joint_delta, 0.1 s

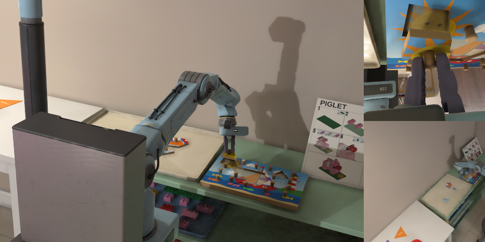R joints 4 68 -3 52 -46 103 -62, 664 -110 71, -44 -24 -87, 47 -88 0, 13. Torso joints 499. Base. Camera -910 -489 859, 87 31 -39, 37 -93 7

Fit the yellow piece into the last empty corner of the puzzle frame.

R500502500500497491496496 B500500500
